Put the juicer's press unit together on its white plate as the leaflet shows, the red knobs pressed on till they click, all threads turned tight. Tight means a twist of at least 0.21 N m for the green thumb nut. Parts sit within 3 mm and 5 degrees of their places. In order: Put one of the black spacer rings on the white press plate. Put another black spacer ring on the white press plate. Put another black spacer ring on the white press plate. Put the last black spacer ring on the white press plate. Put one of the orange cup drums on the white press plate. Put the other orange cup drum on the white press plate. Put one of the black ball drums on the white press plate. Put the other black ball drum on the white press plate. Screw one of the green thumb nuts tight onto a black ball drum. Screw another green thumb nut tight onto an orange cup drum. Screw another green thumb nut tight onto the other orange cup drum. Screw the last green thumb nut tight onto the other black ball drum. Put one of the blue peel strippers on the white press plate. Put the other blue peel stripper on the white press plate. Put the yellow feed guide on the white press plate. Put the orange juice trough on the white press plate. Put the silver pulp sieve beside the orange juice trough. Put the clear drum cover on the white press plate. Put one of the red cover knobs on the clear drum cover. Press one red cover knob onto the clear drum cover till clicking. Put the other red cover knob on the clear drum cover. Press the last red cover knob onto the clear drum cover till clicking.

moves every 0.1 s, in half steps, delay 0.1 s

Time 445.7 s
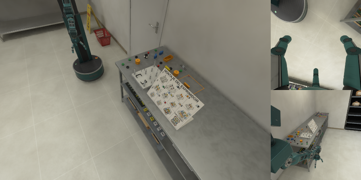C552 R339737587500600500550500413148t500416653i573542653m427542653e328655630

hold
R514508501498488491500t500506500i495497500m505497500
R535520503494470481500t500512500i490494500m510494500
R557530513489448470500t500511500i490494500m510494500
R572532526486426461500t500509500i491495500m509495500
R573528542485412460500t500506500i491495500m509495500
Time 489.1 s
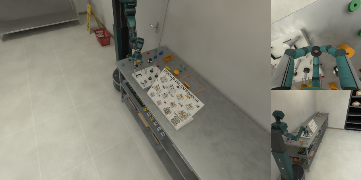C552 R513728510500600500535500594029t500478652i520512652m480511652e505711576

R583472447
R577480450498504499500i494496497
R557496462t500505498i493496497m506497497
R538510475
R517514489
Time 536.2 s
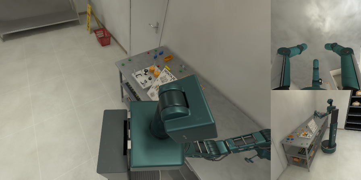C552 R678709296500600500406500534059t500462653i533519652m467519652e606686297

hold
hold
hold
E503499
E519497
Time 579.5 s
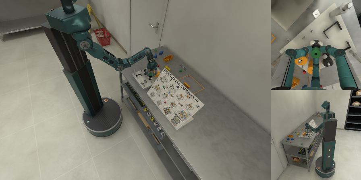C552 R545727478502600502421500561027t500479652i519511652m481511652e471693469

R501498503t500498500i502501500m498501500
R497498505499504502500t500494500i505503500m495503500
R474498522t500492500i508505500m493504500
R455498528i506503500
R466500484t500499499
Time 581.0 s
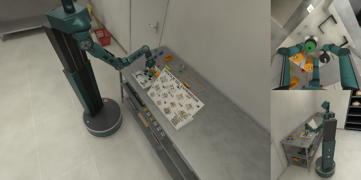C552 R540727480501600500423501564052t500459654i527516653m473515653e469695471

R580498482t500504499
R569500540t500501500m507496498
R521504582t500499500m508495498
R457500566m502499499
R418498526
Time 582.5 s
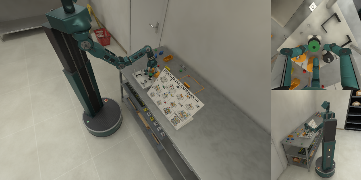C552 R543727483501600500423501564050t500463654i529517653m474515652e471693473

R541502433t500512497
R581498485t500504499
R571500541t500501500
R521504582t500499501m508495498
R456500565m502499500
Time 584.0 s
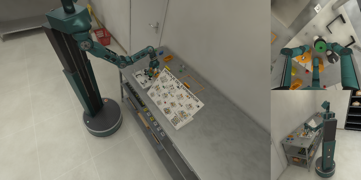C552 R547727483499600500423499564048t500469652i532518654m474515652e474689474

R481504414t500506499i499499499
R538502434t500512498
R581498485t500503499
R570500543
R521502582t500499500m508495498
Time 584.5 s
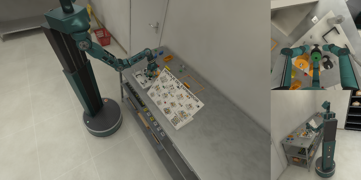C552 R547727473500600501423500564050t500470652i527515652m467519654e474691468

R456500565m502499499
R418498526i490494498m501500500
R434500457
R481504414i498499500
R538502434t500512498
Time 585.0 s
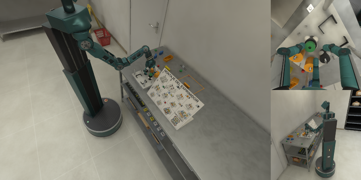C552 R540727480501600500423501564052t500459654i527516652m473516652e469695471

R581498485t500503499
R571500541
R521502582t500499500m508495498
R456500565m502499499
R418498526
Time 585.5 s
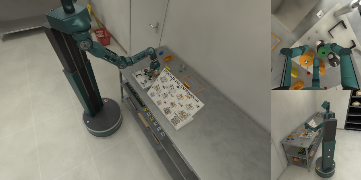C552 R550727479498600499424499565052t500469652i536521654m473516652e476688472

R436500458
R480502416m500500501
R538502434t500512498
R582498483t500504499
R571500541t500501500
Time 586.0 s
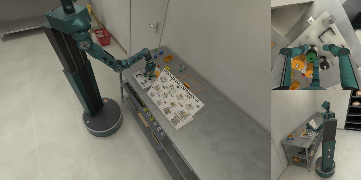C552 R542727473500600501423499564051t500468652i527516653m466519654e470694468

R521504582t500499500m509495498
R456502565m502499499
R418500526
R436500458
R480502416
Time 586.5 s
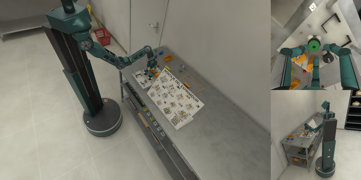C552 R543727483501600500423501564050t500463654i528516653m474515652e471693473

R538500434t500512498
R579498481t500504499
R552500517t500501500
R494506536t500502500i498499500m502499498
R472506530i497498499m503498499
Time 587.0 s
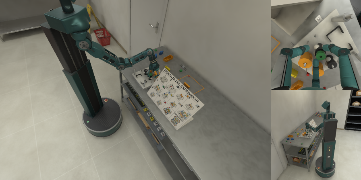C552 R548727474500600500423499564046t500470652i527515652m471517653e475690469

R482498513t500506498i491495497m508496497
Rt500501500i498499500m504498500
R500500500m503498501
Rt500500501i500500501m500500501
Rt500507498i492495497m508496497
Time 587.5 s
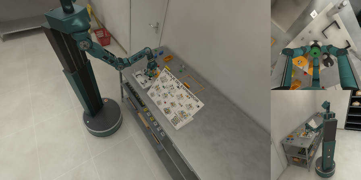C552 R544728478500600500424500565037t500473652i522513652m475514652e472692471

R500500500t500501500i499499500m501499500
Rt500498501i503502501
R498498499
R500498500
hold
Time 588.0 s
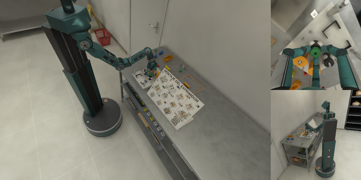C552 R545728478500600500424500565036t500474652i523513652m477513652e472692471

R500500500
hold
hold
R498500499500472500500
R500500500500444500500
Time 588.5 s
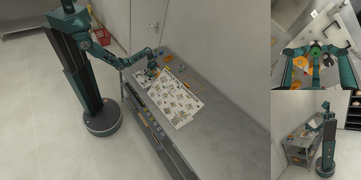C552 R545728478500600500424500565037t500473653i524514652m477513652e472692471

R501500498500432500500
R501500498501436498500t500503500i498499500m502499500
R500498500501460498500t500506500i496498500m504498500
R498500499500484500500
Rt500506500i496497500m504498500
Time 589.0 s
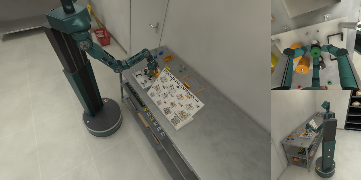C552 R545728478500600500402500521033t500475653i522513652m478513652e469696466

Rt500500499i496497500m504498500
Ri496497500m499500500
R497500501500506500500t500503499i499499500m501500500
R500500500500532500500t500512496i491495495m510494495
R500500500500562500500t500518493i484491491m518489491
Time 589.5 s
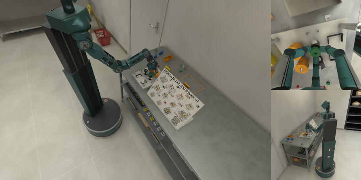C552 R545728478500600500402500521029t500476653i518510653m480512653e469696466

R499500502500578500500t500520491i480489488m521488488
R499500502500582500500t500520491i479487487m523487487
R499498502500582500500t500522489i477486485m524485485
R499498502500578500500
R499498502500550500500
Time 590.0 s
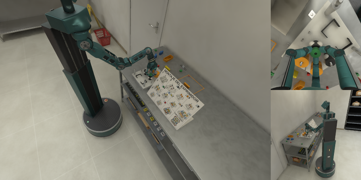C552 R545728478500600501435500576024t500480652i517510652m482511652e473691471

R500498500499520502500
hold
R500498500500502500500
hold
hold
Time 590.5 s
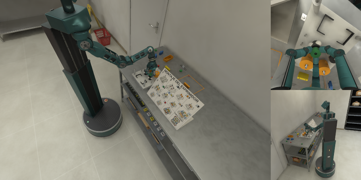C552 R545728478500600500452500588024t500480652i517510652m482511652e476688473

hold
hold
R501498503
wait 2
R501498503500526500500
R501498503500548500500
R502498501500560500500t500520490m525485484
R502498501500558500500
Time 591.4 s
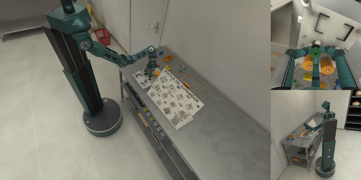C552 R545728478500600500471500596024t500480652i517510652m482511652e478686474

R502498501500538500500
hold
R504498502500506500500
hold
hold
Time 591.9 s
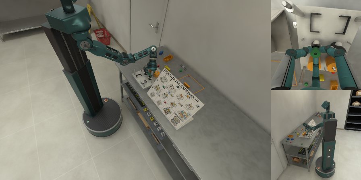C552 R544728478500600500491500600024t500480652i517510652m482511652e481681475

Rt500515493i482490490m519488489
Rt500505498i493497497m507496497
Rt500499500i501500500m499500500
Rt500499500
Rt500499500i501501500m498501500
R500500500500496500500t500501500i499499500m500500499
R500500500500464500500t500498499i501501499m497502500
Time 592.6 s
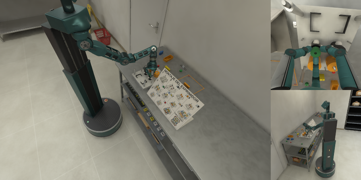C552 R545728478500600500493500600029t500477653i520511652m480511652e482681475

R500500500500430500500t500495499i503502499
R500500500500414500500t500495499i504503499
R498500499500412500500
R499502497500412500500t500499501i502501501
R499502497501412498500
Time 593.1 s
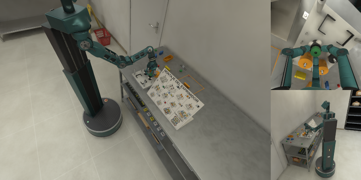C552 R545728478500600500440500580037t500472652i523513652m477513652e475689472

R498500499501410498500t500501500m499501500
R498500499500416500500t500503499i498499500m502499500
R500500500500448500500t500506500i496497500m504498501
R501500498500480500500t500505500m504498500
Rt500504500i496498500m504498500
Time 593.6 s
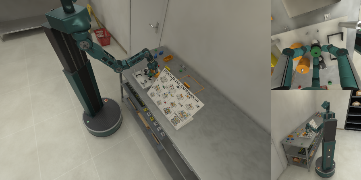C552 R545728478500600500402500521034t500475652i523513652m478513652e469695467

Rt500505500i496497500m505497500
Rt500505500i496497500m501500500
R498500499500506500500t500503499i495497498m505497498
R498502499500534500500t500511494i485492492m515491491
R499502502500564500500t500517490i478487486m524486485
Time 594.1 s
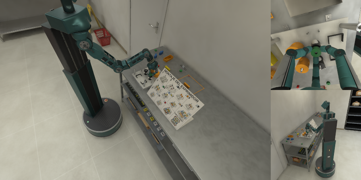C552 R545728478500600500402500521027t500479653i519511653m480511653e469696466

R500500500500578500500t500515492i482490489m519489489
R497498501500582500500t500516492i479488487m520489489
R497498501500584500500t500518491i476486485m522487487
R501498503500578500500m525486485
R503498499497552501500t500520490i478487487m523487486
